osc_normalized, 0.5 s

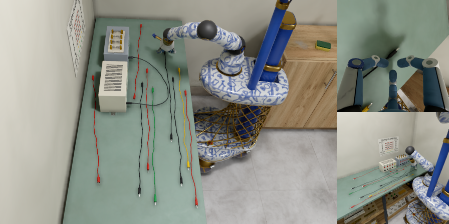R 450 -146 51, 6 -52 -85, -81 -52 26, 22, tips 0 -19 133, 17 10 132, -16 9 132. Base. Camera 438 1528 1397, -2 -65 -76, -100 -6 7

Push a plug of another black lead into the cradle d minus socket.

[-0.008, -0.011, -0.195, 0.014, 0.009, 0.036, 0.81, 0.000, 0.019, -0.011, -0.021, -0.011, -0.009, 0.018, -0.012, -0.005, 0.000, 0.000, 0.000]
